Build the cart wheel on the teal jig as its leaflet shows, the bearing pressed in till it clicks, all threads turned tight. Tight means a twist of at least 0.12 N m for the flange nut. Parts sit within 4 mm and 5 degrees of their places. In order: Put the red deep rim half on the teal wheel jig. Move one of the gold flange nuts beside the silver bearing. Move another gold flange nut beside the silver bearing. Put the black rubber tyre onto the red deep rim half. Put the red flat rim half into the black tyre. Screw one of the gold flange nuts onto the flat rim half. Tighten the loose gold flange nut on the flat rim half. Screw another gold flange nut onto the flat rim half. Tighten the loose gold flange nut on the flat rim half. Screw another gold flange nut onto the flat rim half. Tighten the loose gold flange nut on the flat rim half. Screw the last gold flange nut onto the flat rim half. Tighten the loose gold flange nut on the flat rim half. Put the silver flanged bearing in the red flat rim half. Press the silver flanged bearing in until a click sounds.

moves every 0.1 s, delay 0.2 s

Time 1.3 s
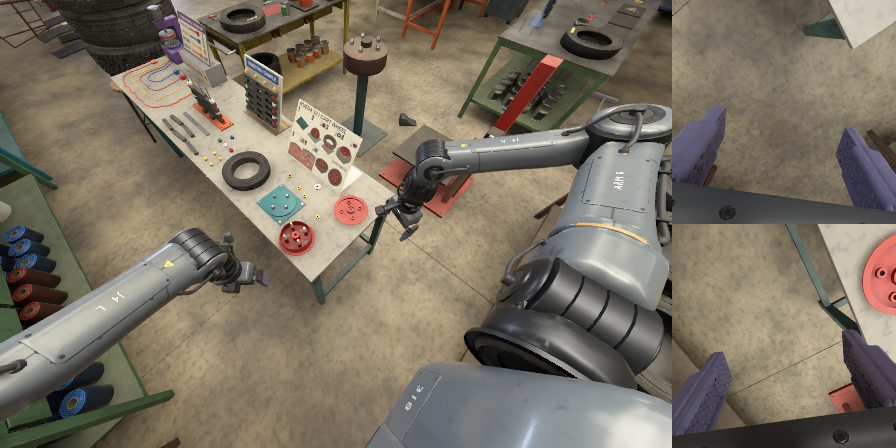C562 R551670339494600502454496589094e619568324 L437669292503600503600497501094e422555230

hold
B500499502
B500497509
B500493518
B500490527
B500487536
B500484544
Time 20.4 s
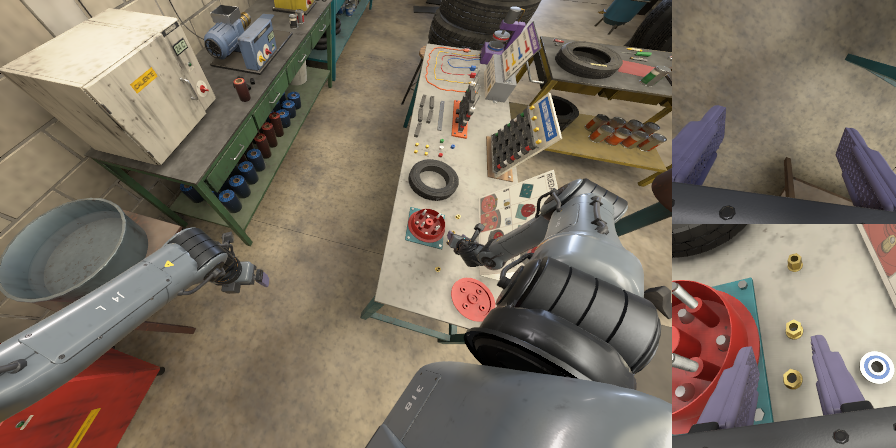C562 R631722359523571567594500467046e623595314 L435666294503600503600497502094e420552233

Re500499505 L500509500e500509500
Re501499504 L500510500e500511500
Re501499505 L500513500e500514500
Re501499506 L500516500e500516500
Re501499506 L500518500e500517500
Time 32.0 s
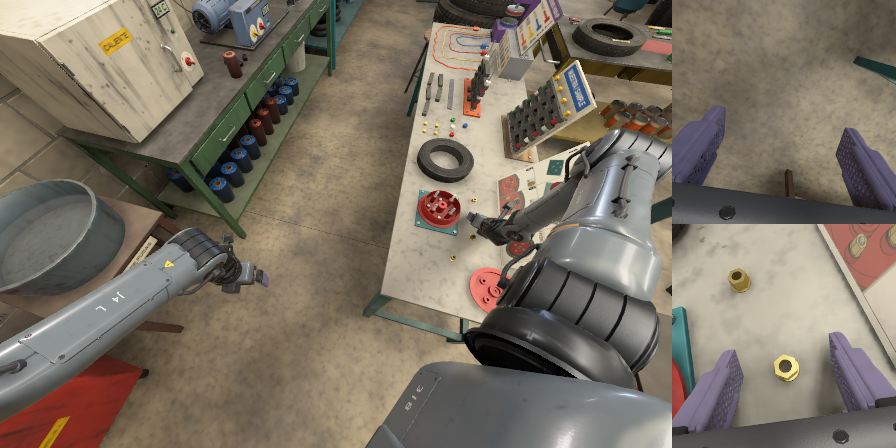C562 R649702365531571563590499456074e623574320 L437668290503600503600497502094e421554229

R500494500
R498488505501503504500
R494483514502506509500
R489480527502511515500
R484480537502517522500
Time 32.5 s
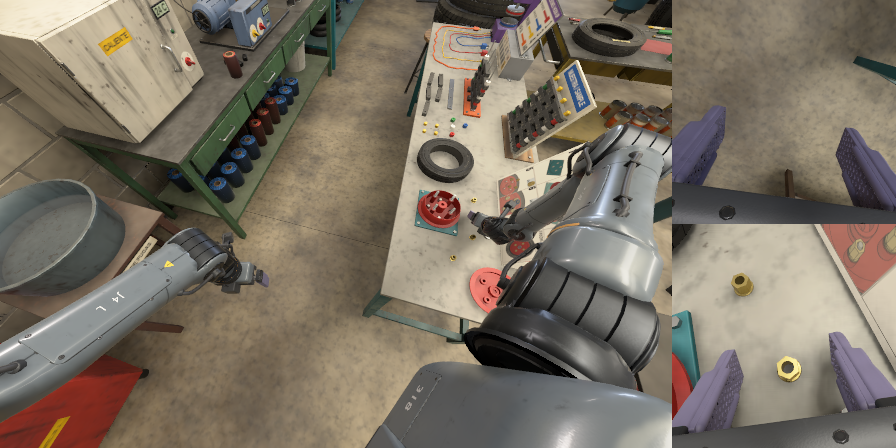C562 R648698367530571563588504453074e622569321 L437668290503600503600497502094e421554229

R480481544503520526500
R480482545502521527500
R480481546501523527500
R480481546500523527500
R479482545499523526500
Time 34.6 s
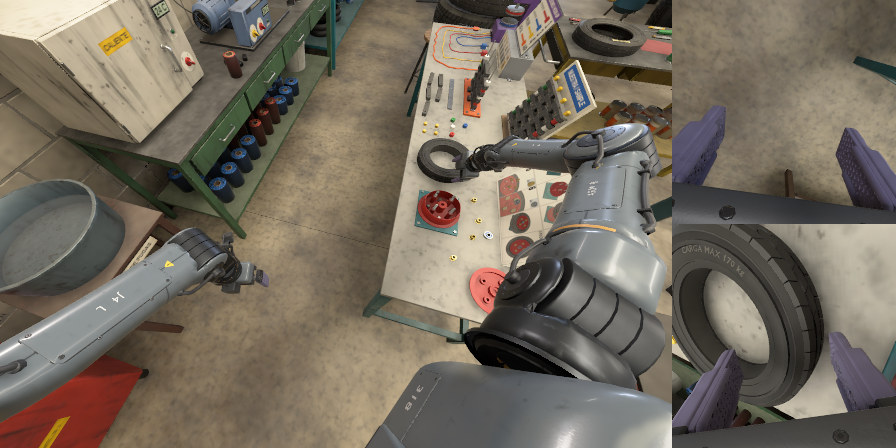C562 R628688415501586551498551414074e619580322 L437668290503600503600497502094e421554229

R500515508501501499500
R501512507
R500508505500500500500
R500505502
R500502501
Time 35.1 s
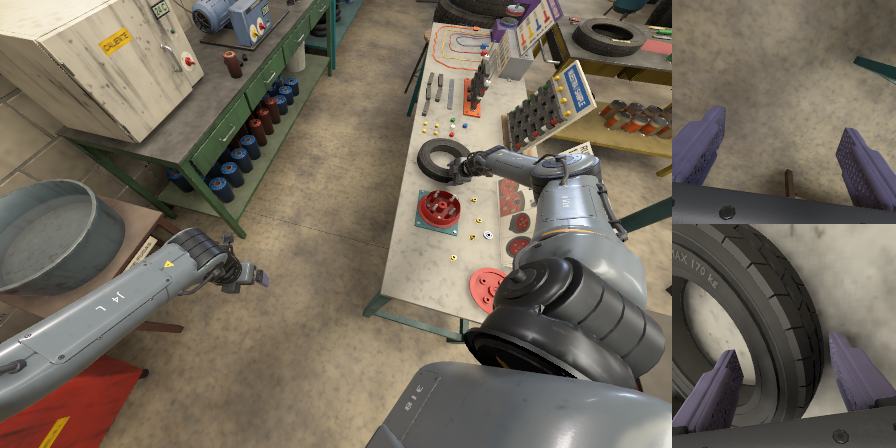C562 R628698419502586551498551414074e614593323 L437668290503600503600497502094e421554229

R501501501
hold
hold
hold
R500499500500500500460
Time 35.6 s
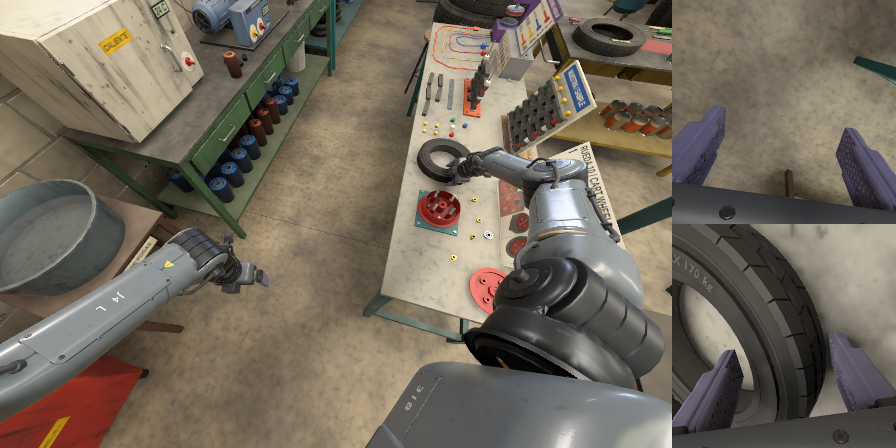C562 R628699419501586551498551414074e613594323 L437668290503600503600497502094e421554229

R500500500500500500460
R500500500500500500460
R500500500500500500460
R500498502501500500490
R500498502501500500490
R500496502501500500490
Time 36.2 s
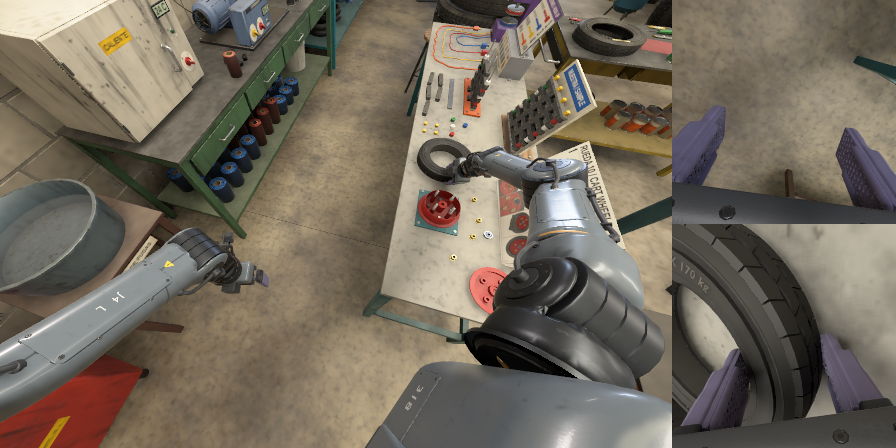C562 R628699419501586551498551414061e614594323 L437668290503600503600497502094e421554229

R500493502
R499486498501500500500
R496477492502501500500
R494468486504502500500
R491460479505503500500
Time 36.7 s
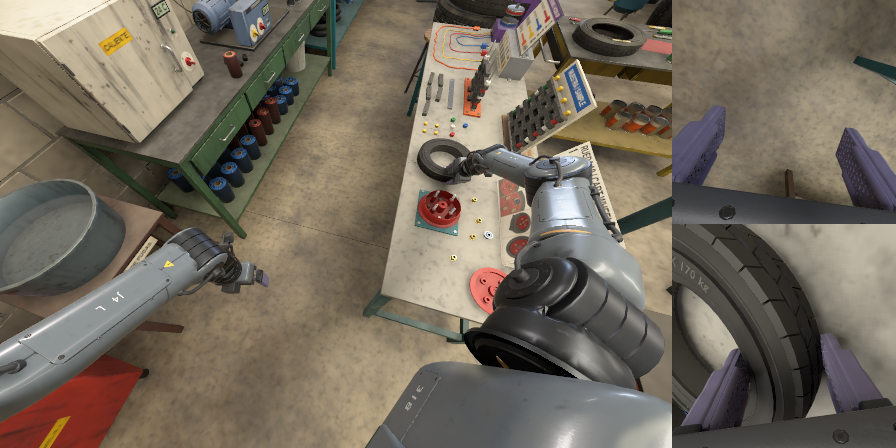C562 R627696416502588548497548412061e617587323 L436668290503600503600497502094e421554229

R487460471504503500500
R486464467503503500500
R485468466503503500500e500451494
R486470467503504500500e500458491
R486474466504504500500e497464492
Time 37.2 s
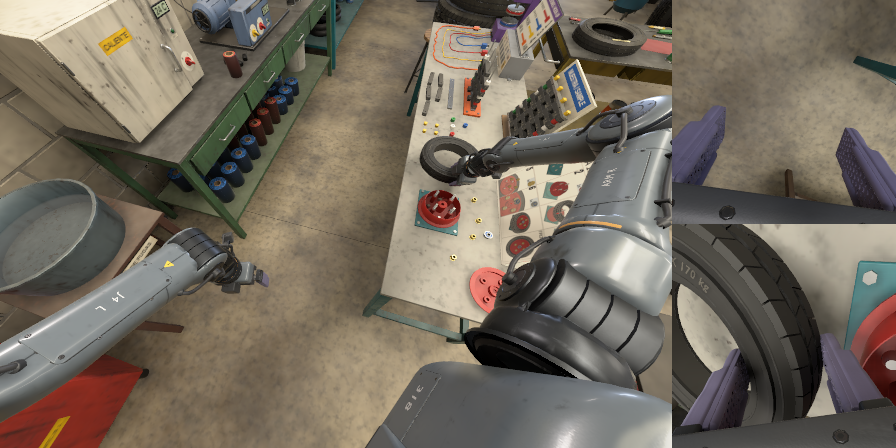C562 R620679400506587548491549413061e620555321 L436668290503600503600497502094e421554229

R485479464504503500500e496468492
R484483463503503500500e496473492
R484483464503504500500e496477492
R485484464504504500500e496480492
R485485464504504499500
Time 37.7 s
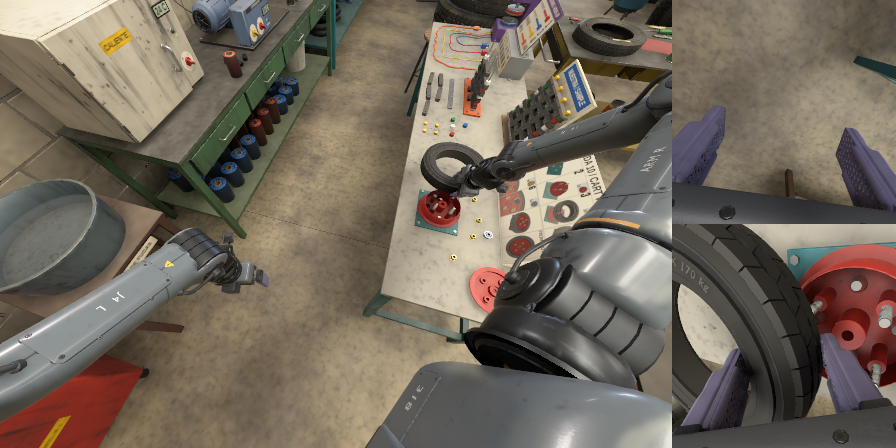C562 R612670378509587548484549414061e619538317 L436668290503600503600497502094e421554229

R486494467503504499500
R487507472503503500500
R489518476504502500500
R491525479504502499500
R494523484504502499500
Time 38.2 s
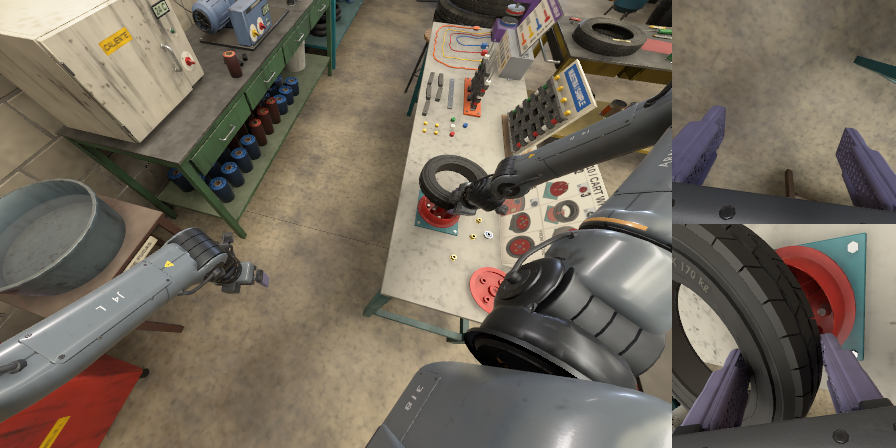C562 R604670359513587547477549416061e619538316 L436668290503600503600497502094e421554229

R496515491504501499500
R498505497
R499499500
hold
hold
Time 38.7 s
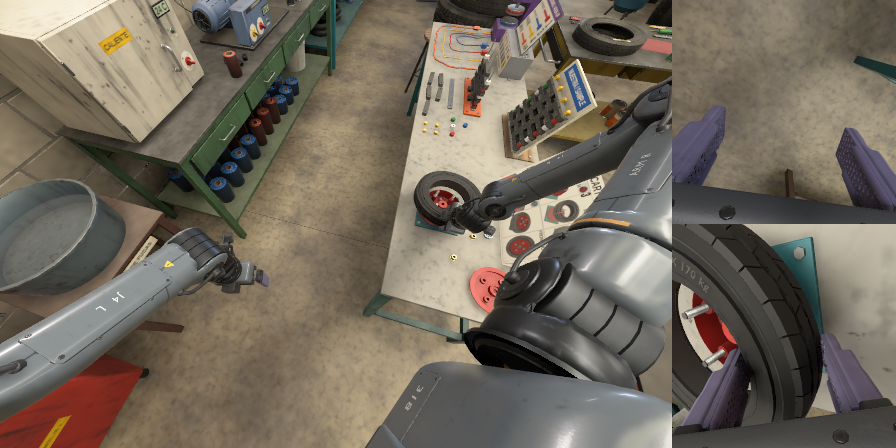C562 R601681352514587547475549416061e621547319 L436668290503600503600497502094e421554229

hold
hold
R500495503
R500495504
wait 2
R500496503
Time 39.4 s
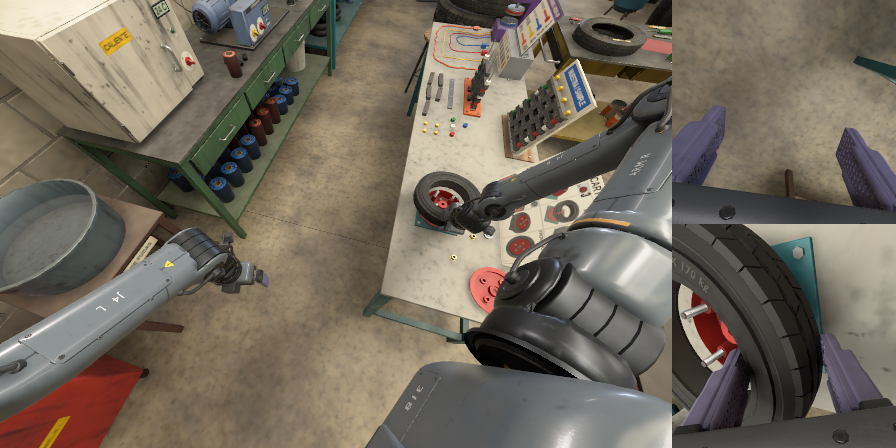C562 R601681352514587547475549416061e621546319 L436668290503600503600497502094e421554229

hold
hold
R500496502506500498500
R500498501
R501503501507500498500
R501507502507500498500
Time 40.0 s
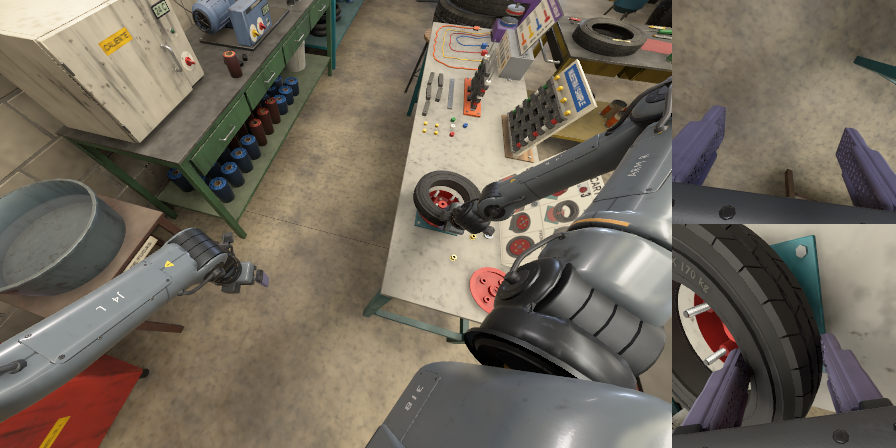C562 R601681352515586548476551417061e621547319 L436668290503600503600497502094e421554229

R501510502
R500512503
R500513503
R500512503
R500510502504500499500
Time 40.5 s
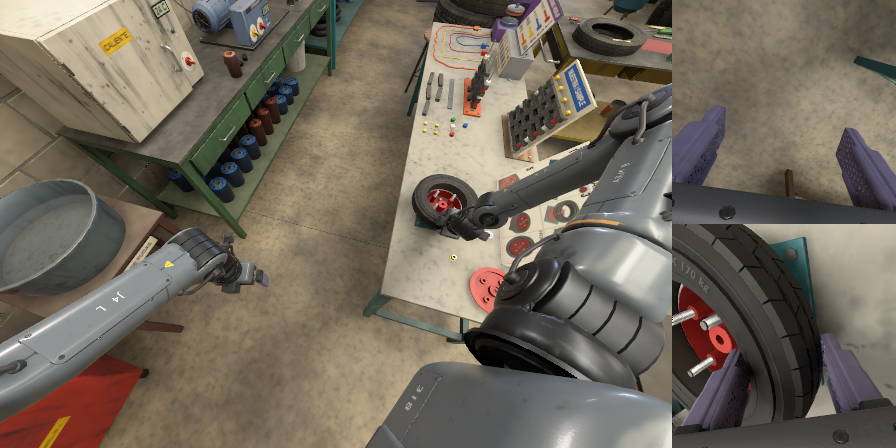C562 R601689352515585550476553418061e622556321 L436668290503600503600497502094e421554229

R500507502503500500500
R500503502502500499500
R500499503
R499498502
hold
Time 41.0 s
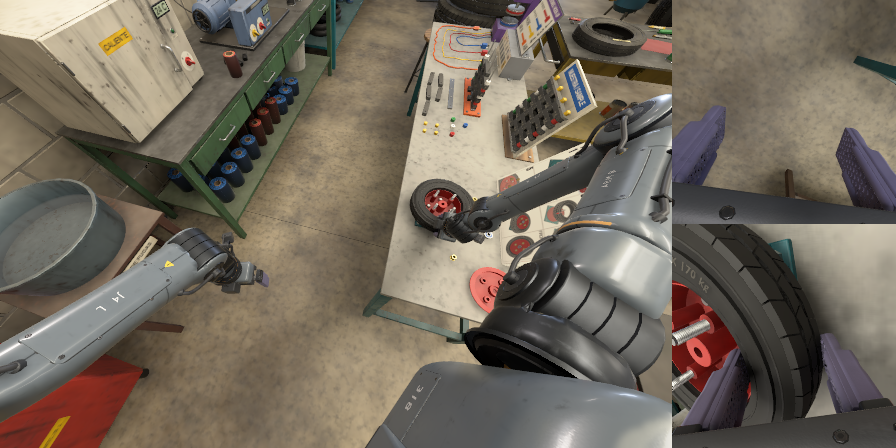C562 R601694352515586549476551418061e622561321 L437668290503600503600497502094e421554229

hold
R500501503500500500513
hold
hold
R500501502
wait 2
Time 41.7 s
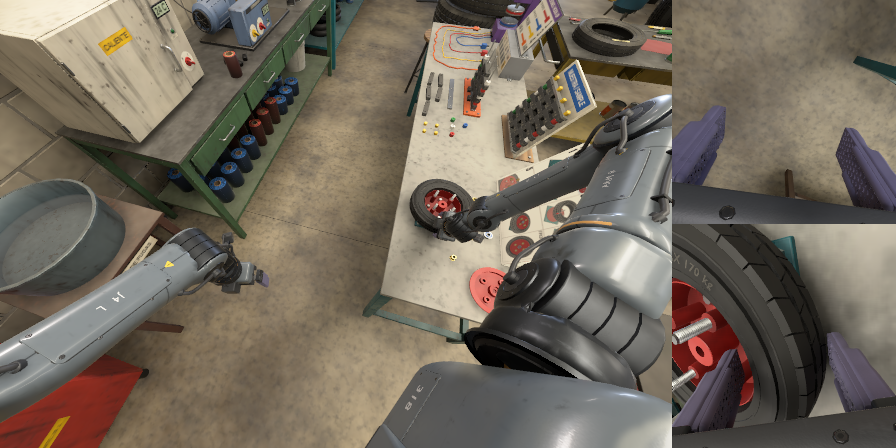C562 R601694353515586549476552418074e622561321 L436668291503600503600497502094e421554229

R500499498
R499496497
R499492495501500500500
R498486492502500500500
R500483487501500499500
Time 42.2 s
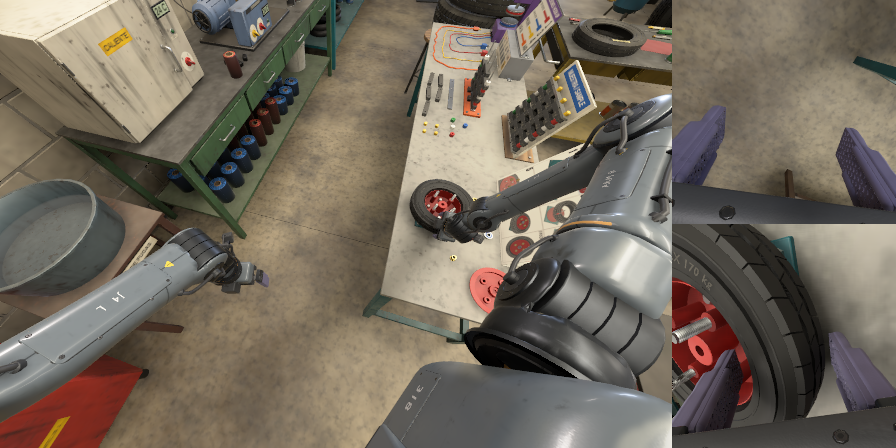C562 R601693352515586550476552418074e622560321 L437668290503600503600497502094e421554229

R506484480498500496500
R514488472494500493500
R523494464490501490500
R530498458488501488500
R533499456486501487500
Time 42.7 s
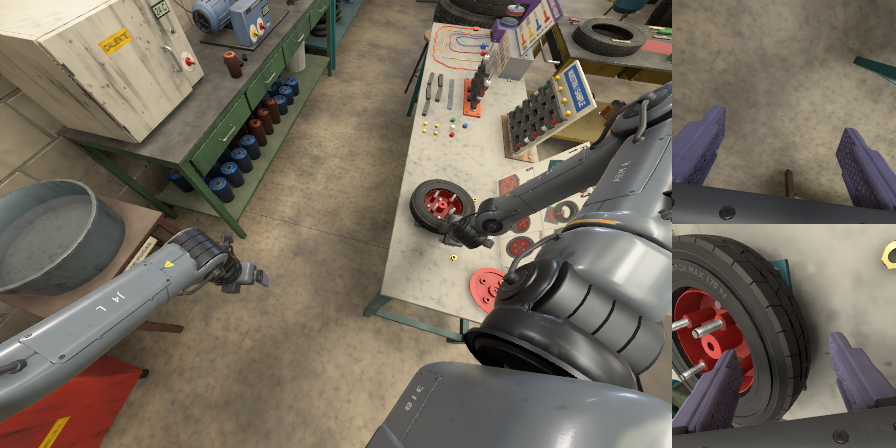C562 R605685341522586545480549416074e621551320 L437668290503600503600497502094e421554229

R534499455485501486500
R534499455485501486500
R534499454485501486500
R535499454484501487500
R534499455485502487500
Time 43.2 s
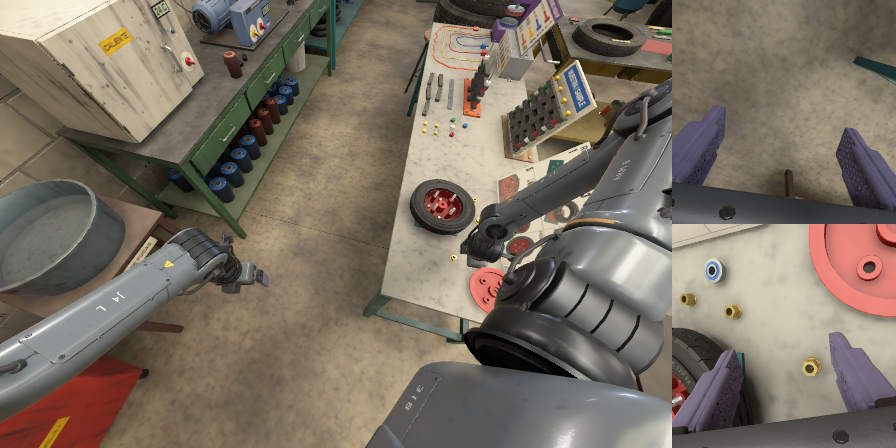C562 R623685316544587522489529405074e621554321 L437668290503600503600497502094e421554229

R532498457486502487500
R527498462487501489500
R519499474490501493500
R511499485494501496500
R505499494
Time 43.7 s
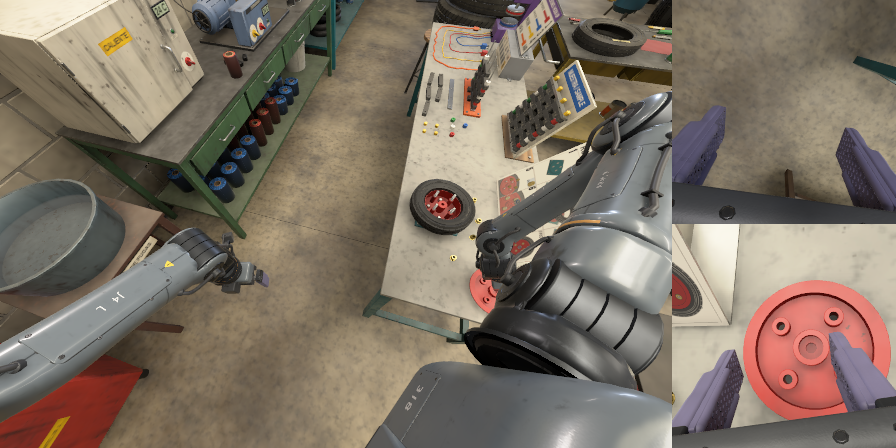C562 R640684294562578499491506401074e622562321 L437668290503600503600497502094e421554229

hold
R500501500500500499500
hold
R500500500
hold
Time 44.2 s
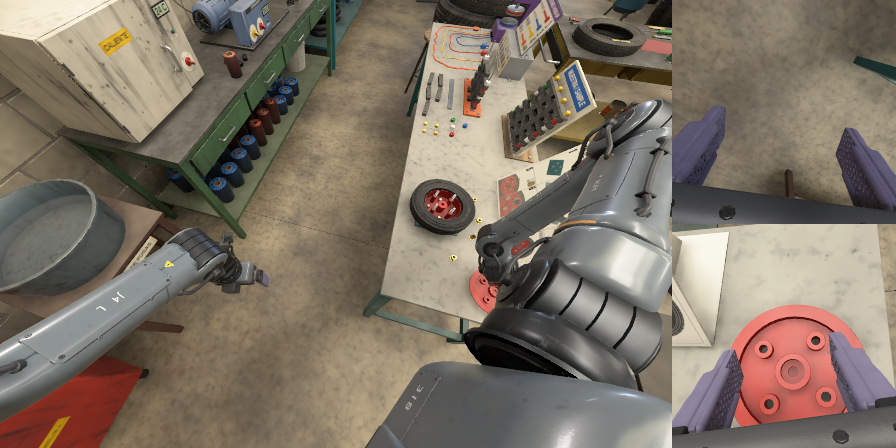C562 R642684291565576496490503401074e622564321 L437668290503600503600497502094e421554229

hold
R500500498
R500501498
hold
hold
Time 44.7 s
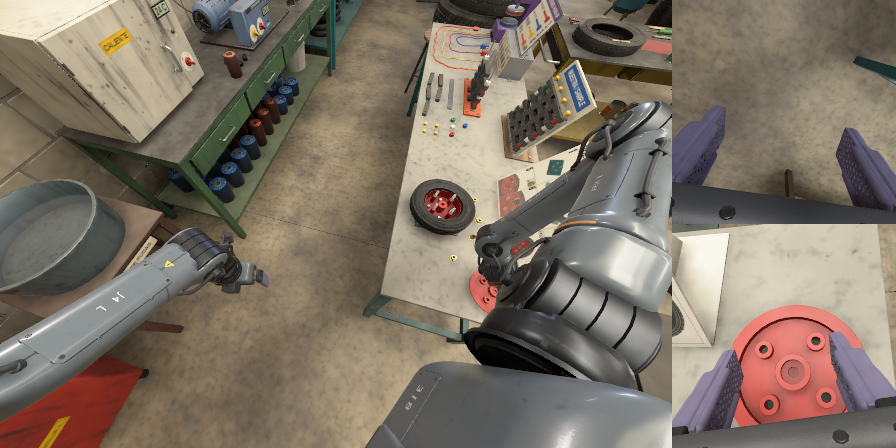C562 R642683291565576496490503401074e622564321 L437668290503600503600497502094e421554229

R500500500500500500480
R501504500
R501510500499500501500
R502518501498501501500
R503525501498501501500
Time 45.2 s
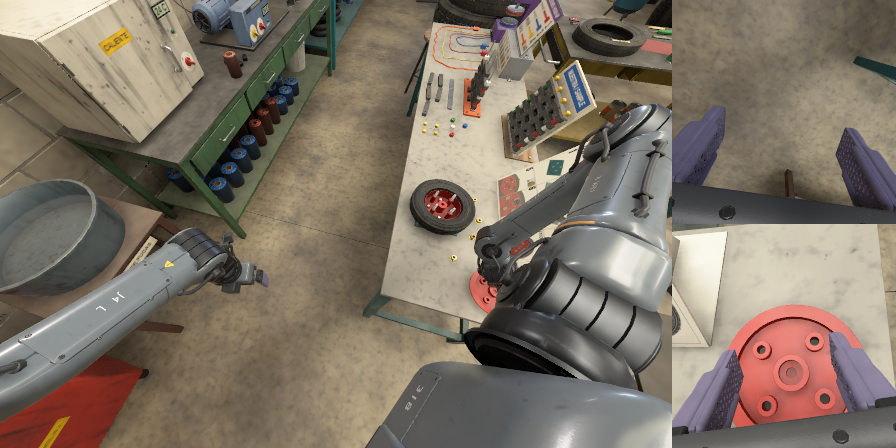C562 R642686291565576495490503401064e622566321 L437668290503600503600497502094e421554229

R502526501
R501524501499501501500
R500519501
R500513500500500500500
R499508500
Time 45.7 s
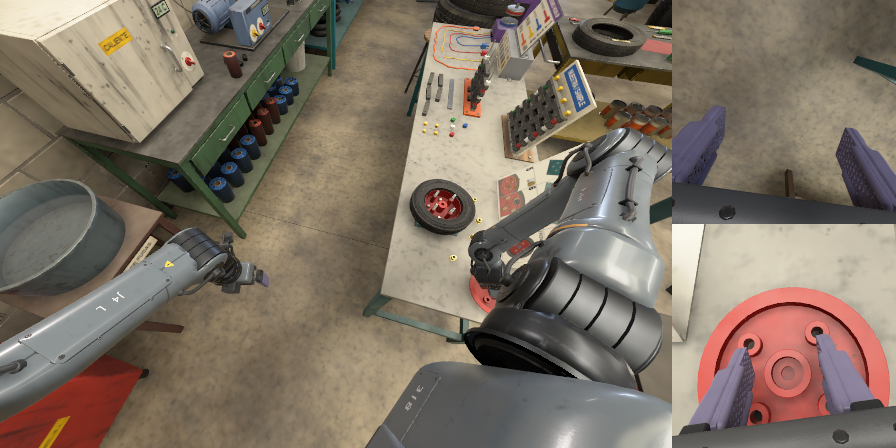C562 R643699291563577492488500401054e623576320 L437668290503600503600497502094e421554229

R500504500
R500502500
hold
R500500500
hold
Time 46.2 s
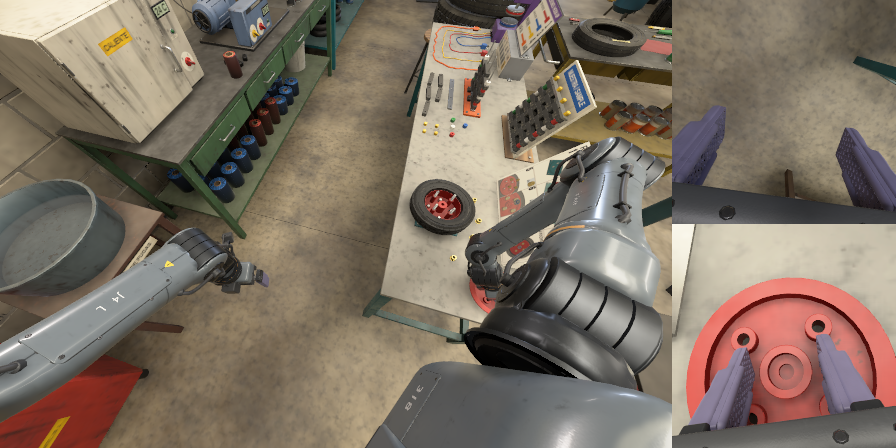C562 R643701291564577493488500401054e623579319 L437668290503600503600497502094e421554229

R500500500500500500460
R500500500500500500460
R500500500500500500460
hold
R500500500500500500460
R500500500500500500460
R500499500500500500490
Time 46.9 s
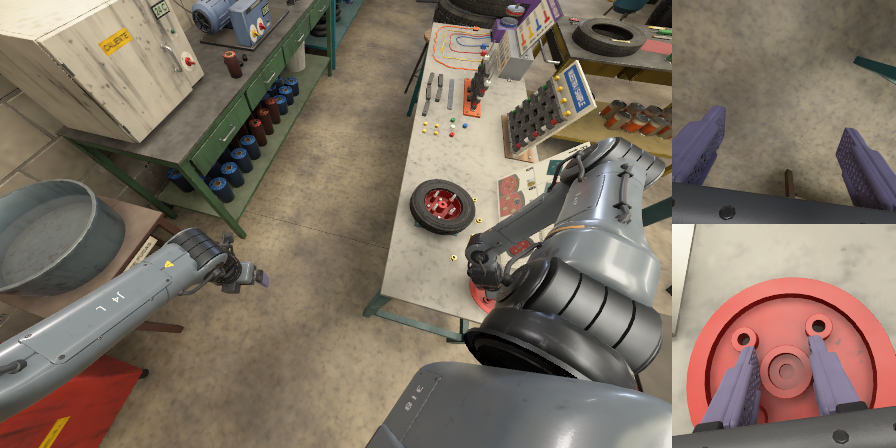C562 R643701291564577493488500401042e623579320 L437668290503600503600497502094e421554229

R500496500500500500490
R500492502500499500490
R497485510500495500500
R494480520500491500500
R489477532500486500500
R485477542500481500500
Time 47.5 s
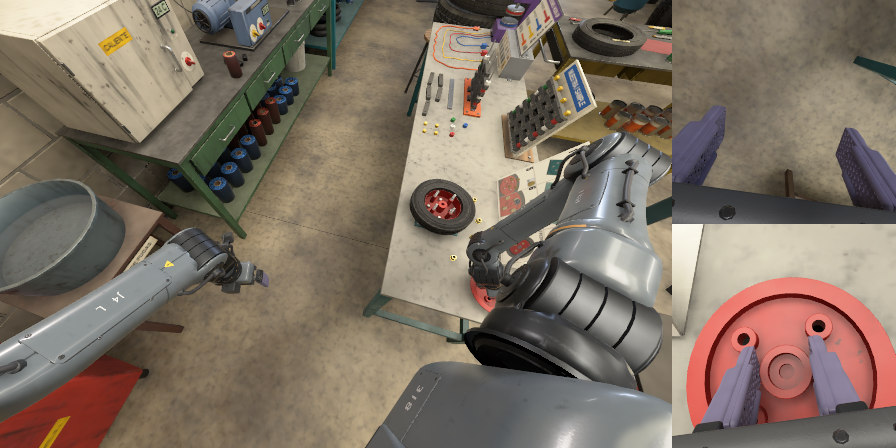C562 R642697294564577496494500400042e623573321 L437668290503600503600497502094e421554229

R484477548500478499500
R483478549500478499500
R482478549500478500500
R482477549501478500500
R482477548501478500500
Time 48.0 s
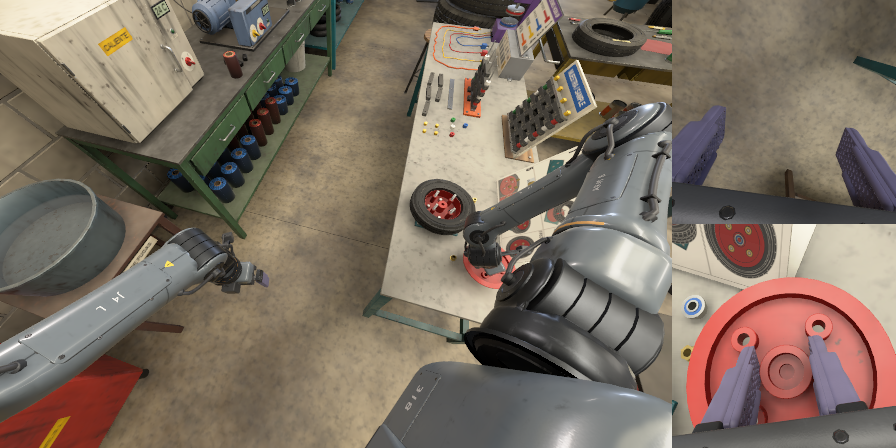C562 R633684318561577519531499405042e621561322 L436668290503600503600497502094e421554229

R481478548500478500500
R481480548500478500500
R481484546500478500500
R482492544500479500500
R483500542500480501500
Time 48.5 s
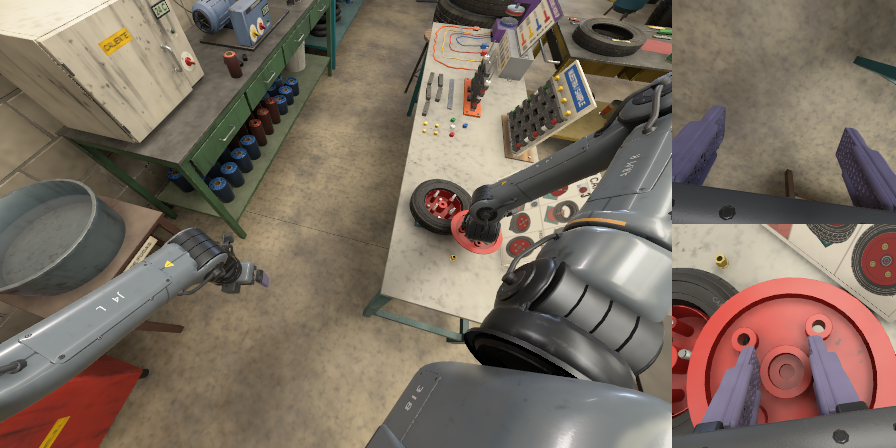C562 R623673345548577543567500426042e618545320 L437668290503600503600497502094e421554229

R483505541501480501500
R483506540501481500500
R483507538500482500500
R484507535500483501500
R489505526500487501500
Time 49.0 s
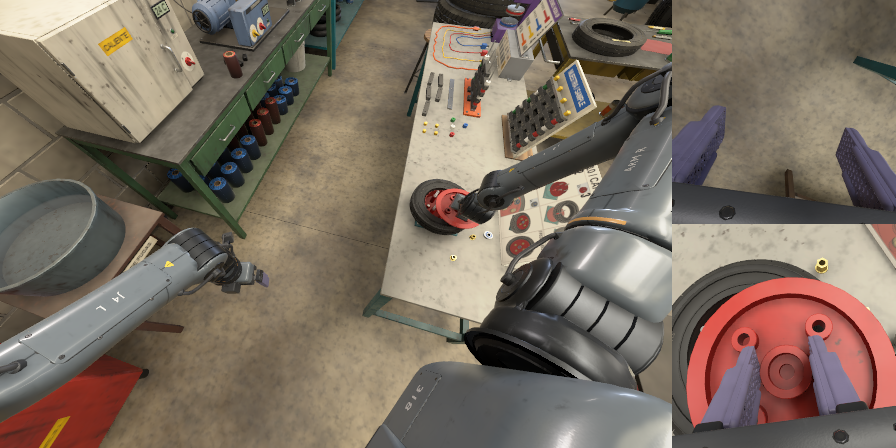C562 R613674368528577558590500456042e617546321 L437668290503600503600497502094e421554229

R494503516500492500500
R497502507
R499500502
hold
hold
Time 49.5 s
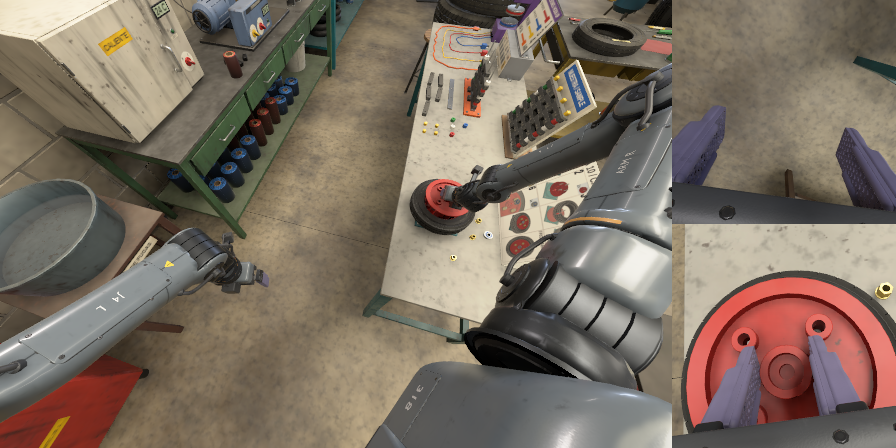C562 R609677378518577561596500472042e617548322 L436668290503600503600497502094e421554229

hold
hold
R500500500
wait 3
R500500501
R500501501
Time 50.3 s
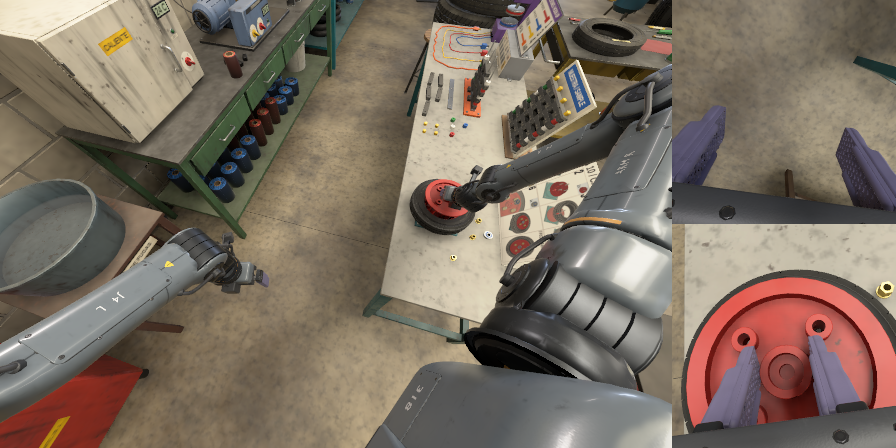C562 R609677378518577561596500472042e617548322 L437668290503600503600497502094e421554229

R500505500
R500509500
R500512500
R500512500
R500512500
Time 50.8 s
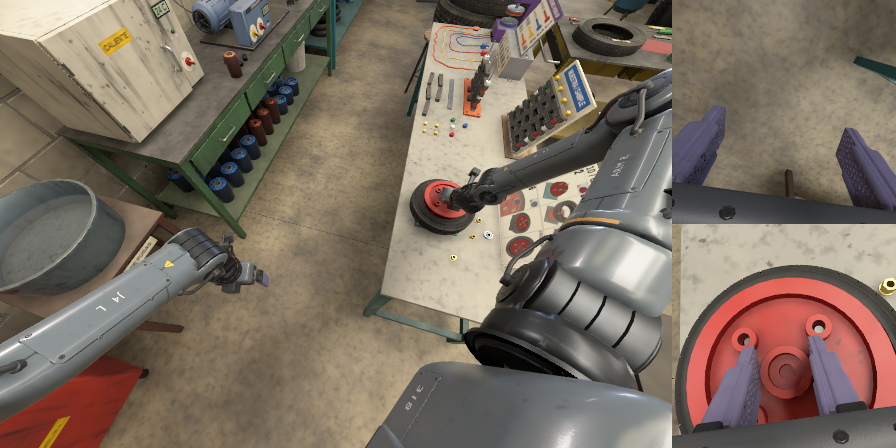C562 R609681378518577561596500472042e618553323 L437668290503600503600497502094e421554229

R500511500
R500508500
R500505500
hold
hold
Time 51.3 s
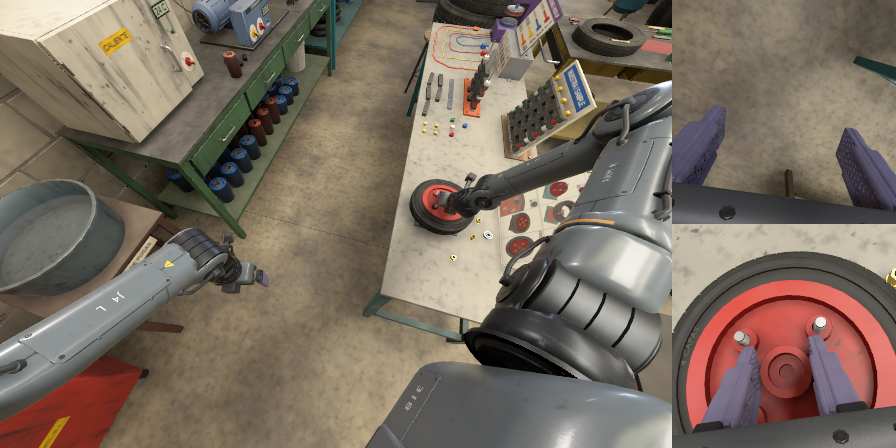C562 R609685378518577562596500472042e619557323 L437668290503600503600497502094e421554229

hold
hold
R499502500500500500512
hold
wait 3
R500501500
